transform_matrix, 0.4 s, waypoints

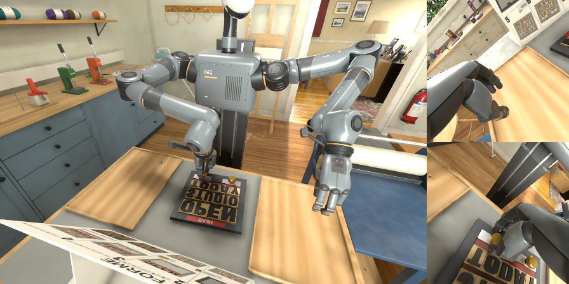R 441 15 48, 13 0 -99, -99 -4 -13, 23, tips 17 27 124, 25 67 124, 6 66 125, -13 40 66. L 513 388 113, 0 0 -100, -100 1 0, 39, tips 16 -18 124, 26 -74 125, 6 -74 125, -13 -40 66. Base. Camera 945 201 538, -80 -23 -55, -29 96 2
right matrix: 0.041 -0.990 0.132 0.441 -0.999 -0.041 0.003 0.015 0.003 -0.132 -0.991 0.048; gripper: 0.023; thumb: 0.017 0.027 0.124; index: 0.025 0.067 0.124; middle: 0.006 0.066 0.125; ring: -0.013 0.040 0.066
left matrix: -0.014 -1.000 0.001 0.513 -1.000 0.014 0.003 0.388 -0.003 -0.001 -1.000 0.113; gripper: 0.039; thumb: 0.016 -0.018 0.124; index: 0.026 -0.074 0.125; middle: 0.006 -0.074 0.125; ring: -0.013 -0.040 0.066
base: 0.000 0.000 0.000

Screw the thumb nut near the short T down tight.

right matrix: 0.028 -0.991 0.131 0.441 -1.000 -0.028 0.001 0.015 0.003 -0.131 -0.991 0.048; gripper: 0.006; thumb: 0.018 0.037 0.121; index: 0.025 0.063 0.123; middle: 0.006 0.061 0.123; ring: -0.013 0.040 0.063
left matrix: -0.014 -1.000 0.001 0.513 -1.000 0.014 0.004 0.388 -0.004 -0.001 -1.000 0.113; thumb: 0.017 -0.019 0.124
